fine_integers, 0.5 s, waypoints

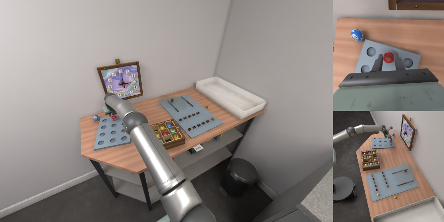R 871 110 74, 51 7 -86, 13 -99 0, 32. Camera 8 109 703, 69 -37 -62, -47 -88 0
87131,11014,7412,-29843,-1996,-8219,3164

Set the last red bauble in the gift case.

87109,10976,6492,-29899,-2008,-8083,3164
